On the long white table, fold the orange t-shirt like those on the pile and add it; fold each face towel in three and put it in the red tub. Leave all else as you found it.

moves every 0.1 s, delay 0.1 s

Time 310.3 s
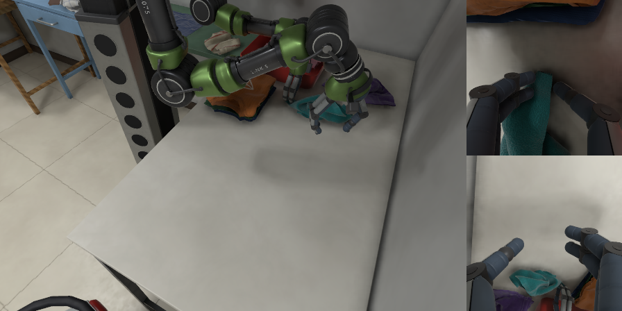C549 R561610375500600500400500505052t500465645i512534646m488534647e468592395 L554655463485595473549531581023t500520645i512481646m488480646e479592506

Lt500496500i500504500m500504500
L498501499t500496500i500504500m500505500
L498501499t500497501i500505500
Lt500497501m500505500
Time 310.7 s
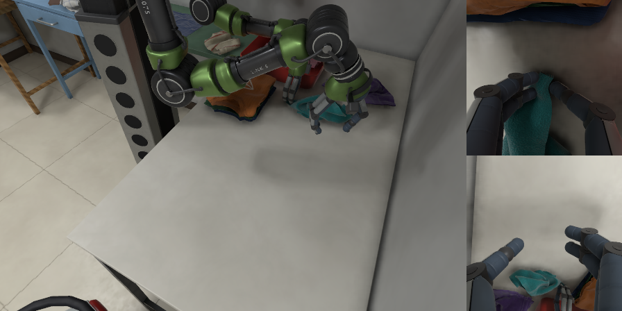C549 R561610375500600500400500505052t500465645i512534646m488534647e468592395 L554656462486595473549530582014t500515645i512485647m488484647e479592506

Lt500496500i500505500m500505500
Lt500495500i500506499m500505500
Lt500494500i500507499m500505500
Lt500499500i500503499m500505500
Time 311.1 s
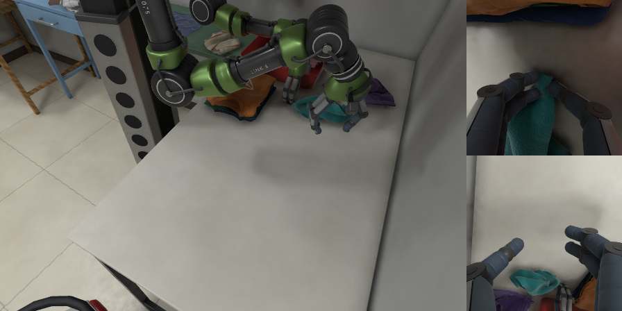C549 R561610375500600500400500505052t500465645i512534646m488534647e468592395 L554656462486595473549530582009t500513646i512485648m488489647e479592506

Lm500506500
L499501500m500506499
Lm500507499
Lm500507499
Lm500507499
Lt500496498i500506498m500504498
Lt500491497i500509497m500506497
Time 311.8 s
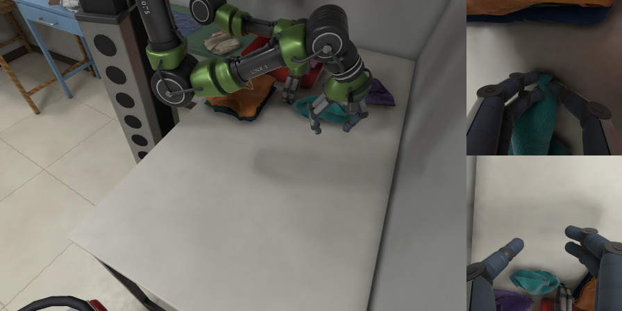C549 R561610375500600500400500505052t500465645i512534646m488534647e468592395 L554656462486595473549531582007t500514646i512485648m488494648e479592506

Lt500487495i500512496m500509495
Li500512495m500510495
Lt500488495
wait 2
L501494499501501500500
L502486497502501499500
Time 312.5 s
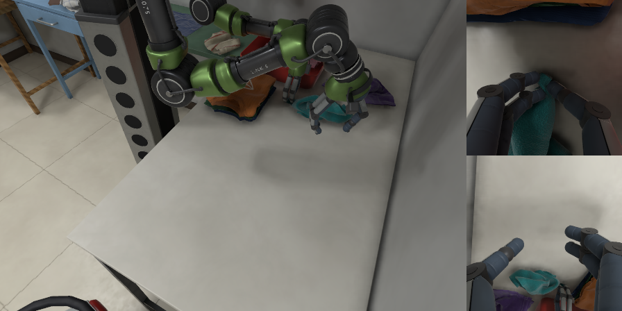C549 R561610375500600500400500505052t500465645i512534646m488534647e468592395 L554656462486595473549531582004t500512646i512486647m488496646e479592506

L504477494504502498500
L505471491505503497500
L507466489505504496500
L509462487505506496500
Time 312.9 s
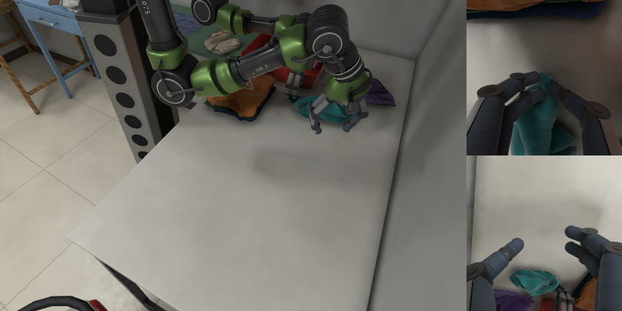C549 R561610375500600500400500505052t500465645i512534646m488534647e468592395 L555649460488597477551526582004t500512646i512486647m488496646e480592505

L511458485505508495500
L512455482505511495500
L513454481504514494500
L514454480504517493500
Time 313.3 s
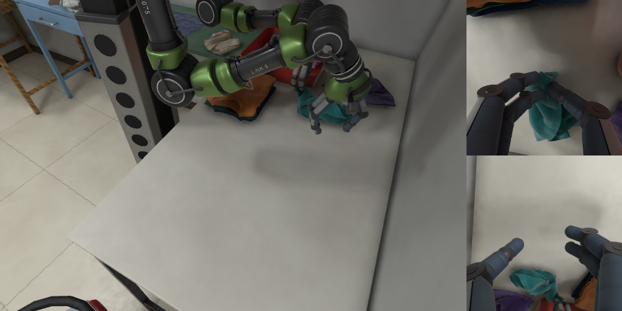C549 R561610375500600500400500505052t500465645i512534646m488534647e468592395 L559635455491598484560518578004t500512646i512486647m488496646e485592502

L514455479503519493500
L513456479503520493500
L513455478502521493500m500507497
L512456478502522493500
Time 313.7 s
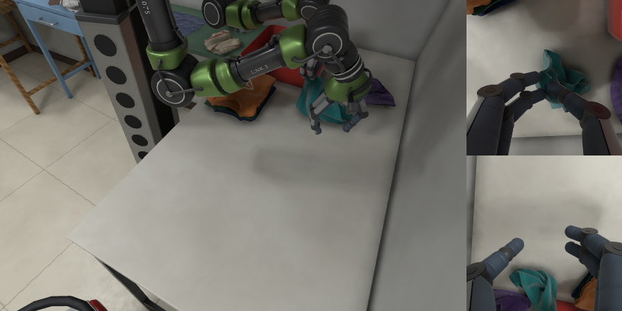C549 R561610375500600500400500505052t500465645i512534646m488534647e468592395 L564621448496599489576510564004t500512646i512486647m488497646e490591497

L512455478502521493500
L511455479502520493500
L510455479503520493500
L509454479503520493500
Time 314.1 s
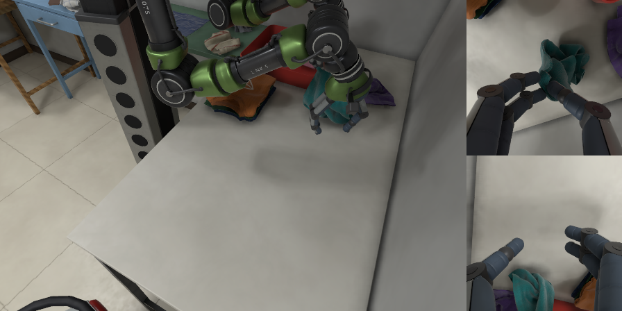C549 R561610375500600500400500505052t500465645i512534646m488534647e468592395 L568606441501600492590502544004t500512646i512486647m488497646e495590491

L508454478503520493500
L507454478502519494500
L507454478502519494500i500511496
L506455479502518494500
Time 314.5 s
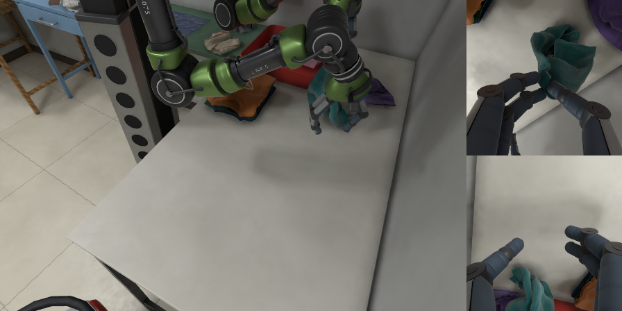C549 R561610375500600500400500505052t500465645i512534646m488534647e468592395 L572592434507600494597494523004t500512646i512487647m488497646e501587484

L506457480503517494500
L504461481502516494500
L503465483502514495500
L502470486501513495500
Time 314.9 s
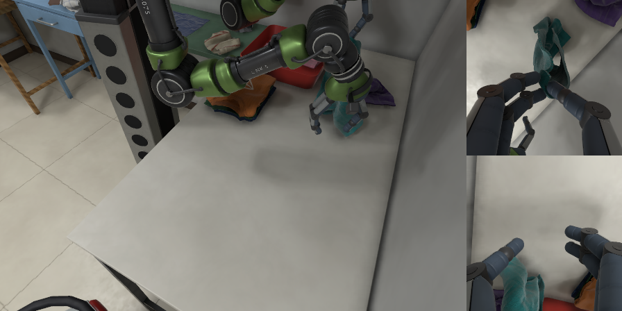C549 R561610375500600500400500505052t500465645i512534646m488534647e467592395 L574578427512599495599488504004t500512645i512487647m488497646e506584477

L502475489501510496500
L501480492501508497500
L500487495501505498500
L500493498500503499500
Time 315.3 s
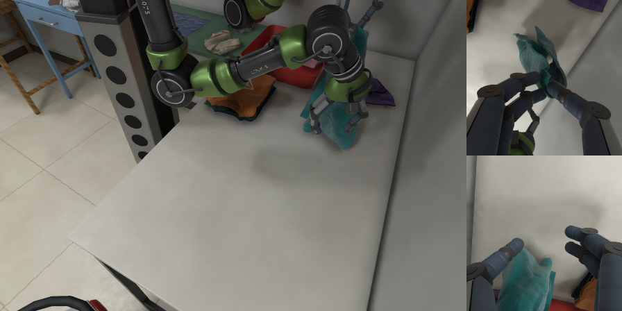C549 R561610375500600500400500505052t500465645i512534646m488534647e467592395 L575570423516599495598484492003t500512645i512487647m488497646e509581472

hold
hold
hold
hold
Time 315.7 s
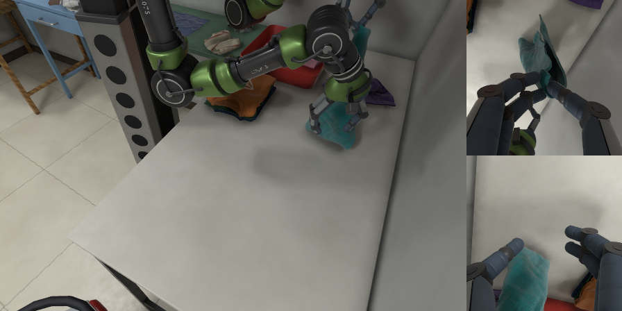C549 R561610375500600500400500505052t500465645i512534646m488534647e467592395 L575569422517598495598483491003t500512645i512487647m488497646e510580471

hold
L498499502
hold
hold
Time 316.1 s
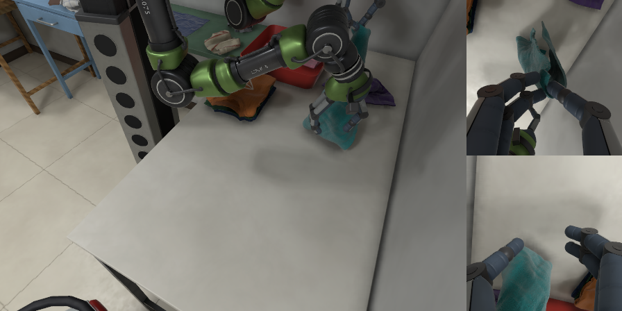C549 R561610375500600500400500505052t500465645i512534646m488534647e467592395 L575569423517598495598483491003t500512645i512487647m488497646e510580471

hold
hold
hold
hold
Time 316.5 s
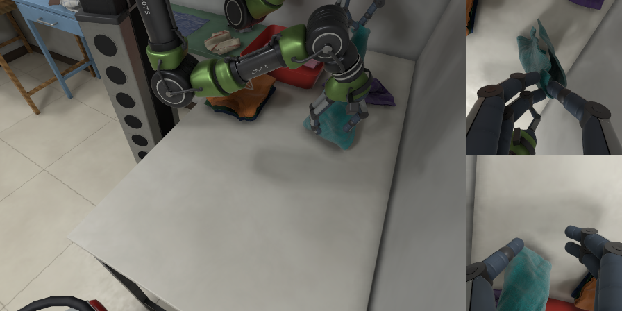C549 R561610375500600500400500505052t500465645i512534646m488534647e467592395 L575569423517598495598483491003t500512645i512487647m488497646e510580471

hold
hold
hold
hold
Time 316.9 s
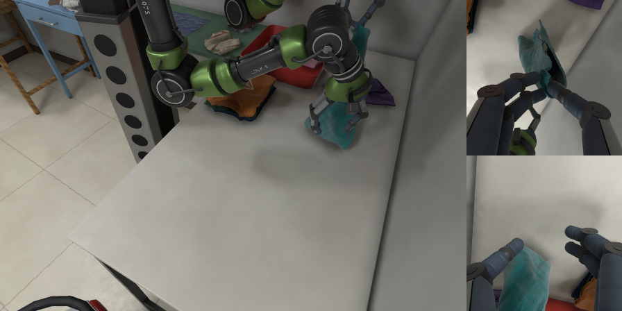C549 R561610375500600500400500505052t500465645i512534646m488534647e467592395 L575569423517598495598483491003t500512645i512487647m488497646e510580471

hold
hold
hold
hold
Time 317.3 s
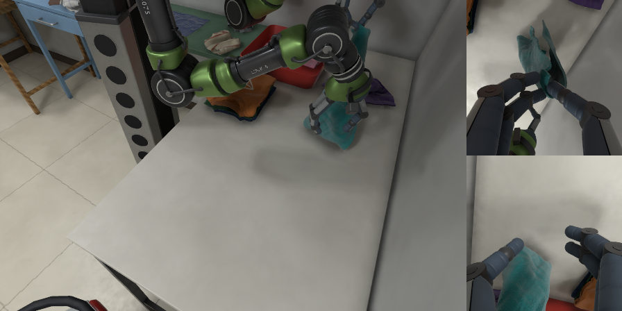C549 R561610375500600500400500505052t500465645i512534646m488534647e467592395 L575569423517598495598483491003t500512645i512487647m488497646e510580471

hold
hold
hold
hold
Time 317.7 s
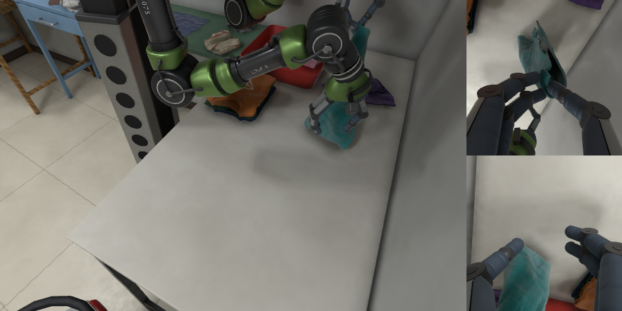C549 R561610375500600500400500505052t500465645i512534646m488534647e467592395 L575569423517598495598483491003t500512645i512487647m488497646e510580471

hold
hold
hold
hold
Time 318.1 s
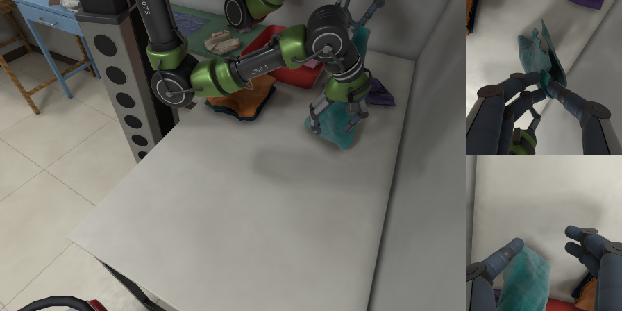C549 R561610375500600500400500505052t500465645i512534646m488534647e467592395 L575569423517598495598483491003t500512645i512487647m488497646e510580471

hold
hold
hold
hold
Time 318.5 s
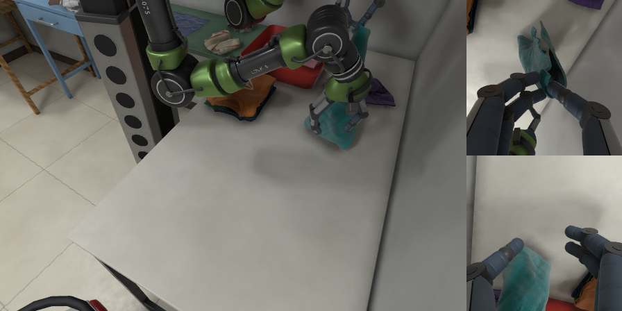C549 R561610375500600500400500505052t500465645i512534646m488534647e467592395 L575569423517598495598483491003t500512645i512487647m488497646e510580471

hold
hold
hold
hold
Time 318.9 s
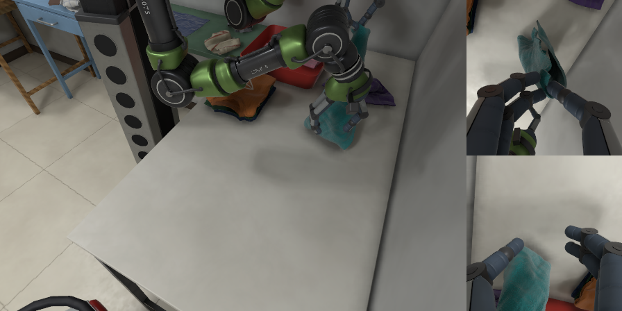C549 R561610375500600500400500505052t500465645i512534646m488534647e467592395 L575569423517598495598483491003t500512645i512487647m488497646e510580471

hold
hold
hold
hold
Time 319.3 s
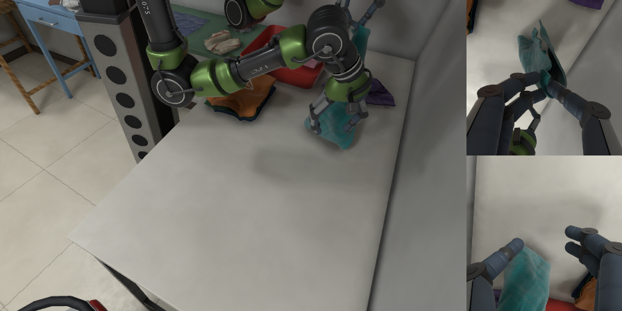C549 R561610375500600500400500505052t500465645i512534646m488534647e467592395 L575569423517598495598483491003t500512645i512487647m488497646e510580471

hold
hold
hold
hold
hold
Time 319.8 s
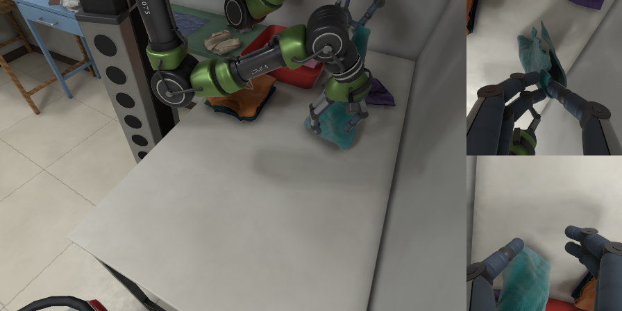C549 R561610375500600500400500505052t500465645i512534646m488534647e467592395 L575569423517598495598483491003t500512645i512487647m488497646e510580471

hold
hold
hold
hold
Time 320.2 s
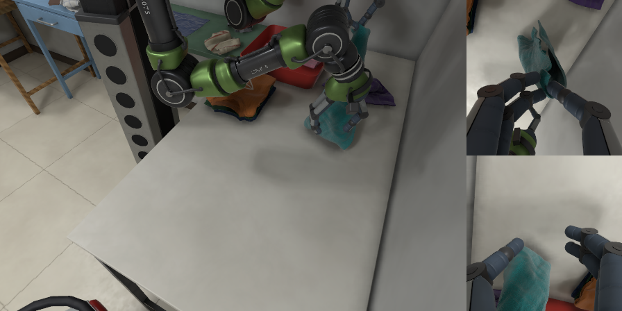C549 R561610375500600500400500505052t500465645i512534646m488534647e467592395 L575569423517598495598483491003t500512645i512487647m488497646e510580471

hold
B499501498
B494503487
B485507468
B476512450
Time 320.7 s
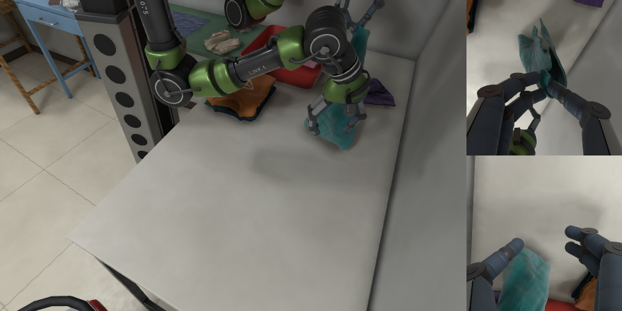C549 R558610373500600500400500507052t500465645i512534646m488534647e466592396 L574570421516599494598483488003t500512645i512487647m488497646e509580471

B471515440
B470516439
B474514446
B481510460
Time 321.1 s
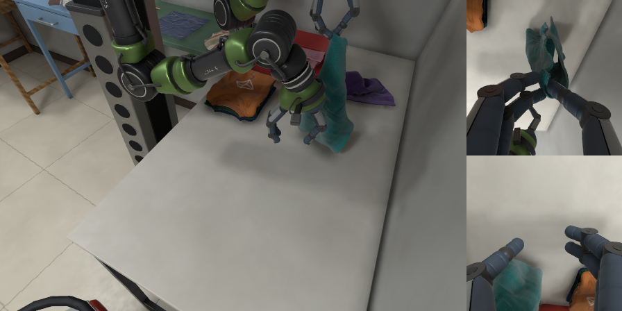C549 R532610365501600500403501523052t500465645i512534646m488534647e447592401 L554569410516598492595483473003t500512645i512487647m488497646e501581470

B491505479
hold
hold
hold
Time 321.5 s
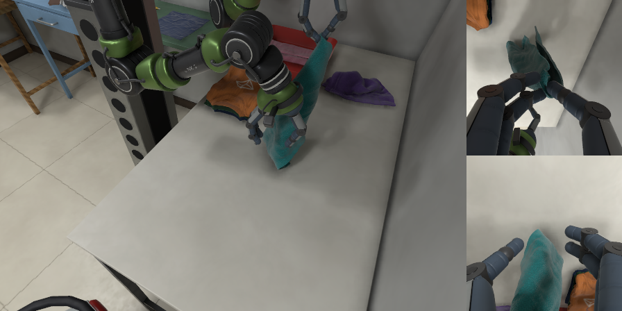C549 R525610363500600500404500528052t500465645i512534646m488534647e439592405 L550569407515598491593483467003t500512645i512487647m488497646e498580469

hold
hold
hold
hold
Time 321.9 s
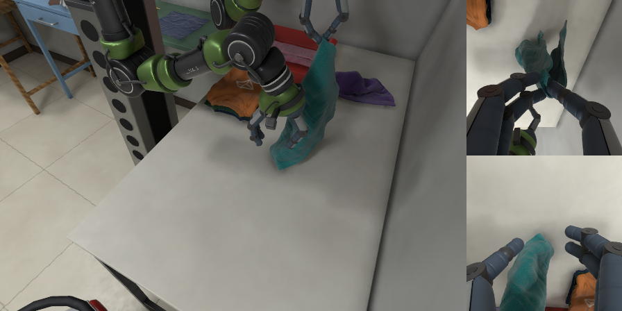C549 R525610363500600500404500528052t500465645i512534646m488534647e439592405 L550569406515598491593483467003t500512645i512487647m488497646e498580469

hold
hold
hold
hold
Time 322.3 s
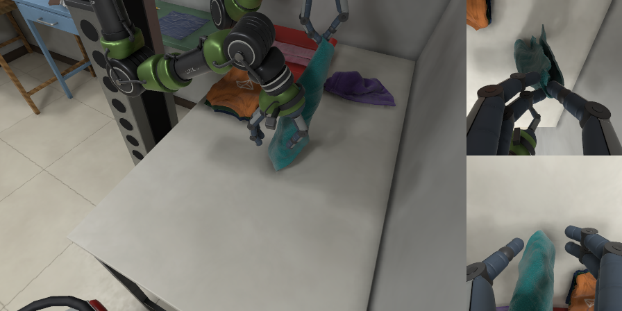C549 R525610363500600500404500528052t500465645i512534646m488534647e439592405 L550569406515598491593483468003t500512645i512487647m488497646e498580469

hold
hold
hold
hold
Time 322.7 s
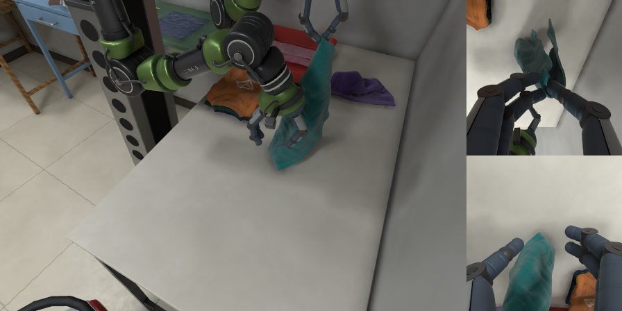C549 R525610363500600500404500528052t500465645i512534646m488534647e439592405 L550569406515598491593483468003t500512645i512487647m488497646e498580469

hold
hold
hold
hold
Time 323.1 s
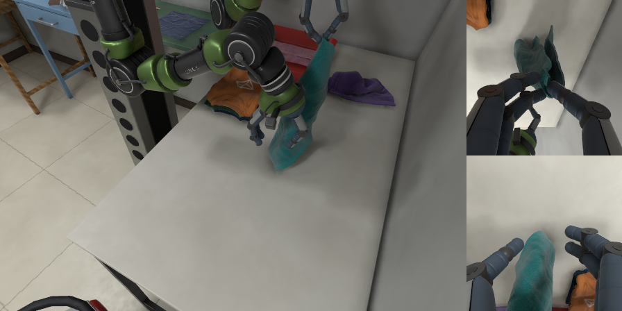C549 R525610363500600500404500528052t500465645i512534646m488534647e439592405 L550569406515598491593483468003t500512645i512487647m488497646e498580469

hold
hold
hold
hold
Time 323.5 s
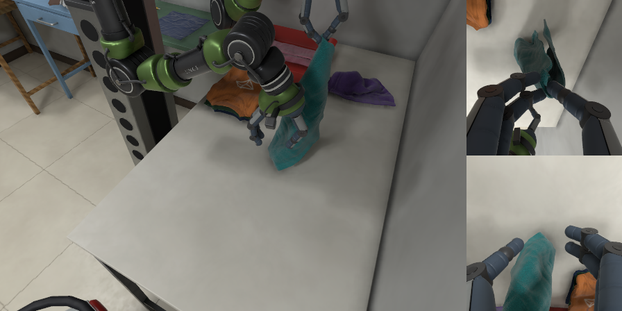C549 R525610363500600500404500528052t500465645i512534646m488534647e439592405 L550569406515598491593483468003t500512645i512487647m488497646e498580469

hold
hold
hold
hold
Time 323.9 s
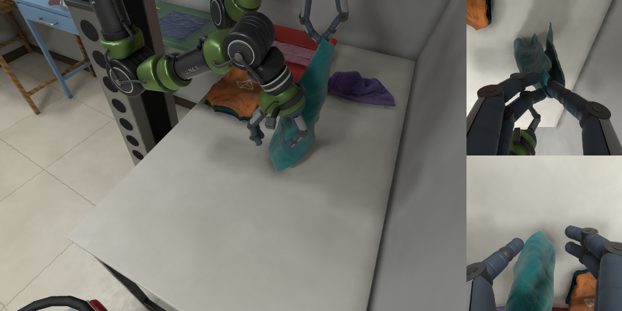C549 R525610363500600500404500528052t500465645i512534646m488534647e439592405 L550569406515598491593483468003t500512645i512487647m488497646e498580469

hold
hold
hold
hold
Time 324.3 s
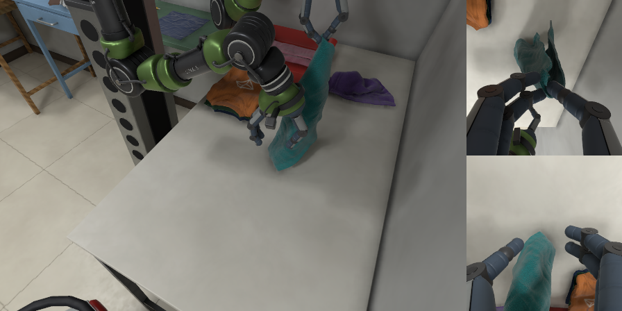C549 R525610363500600500404500528052t500465645i512534646m488534647e439592405 L550569406515598491593483468003t500512645i512487647m488497646e498580469

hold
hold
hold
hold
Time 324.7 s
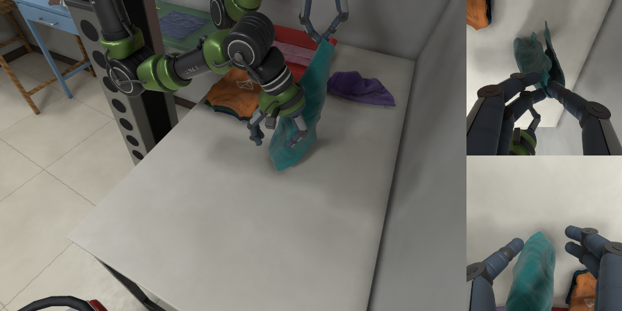C549 R525610363500600500404500528052t500465645i512534646m488534647e439592405 L550569406515598491593483468003t500512645i512487647m488497646e498580469

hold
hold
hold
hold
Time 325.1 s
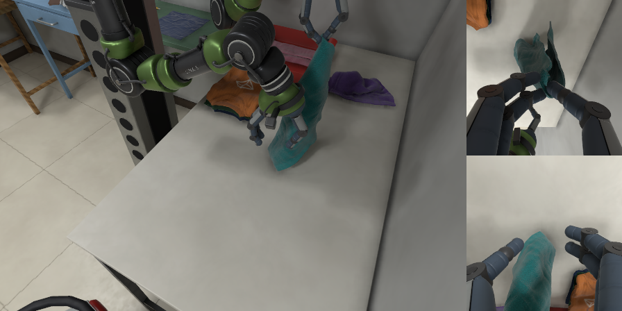C549 R525610363500600500404500528052t500465645i512534646m488534647e439592405 L550569406515598491593483468003t500512645i512487647m488497646e498580469

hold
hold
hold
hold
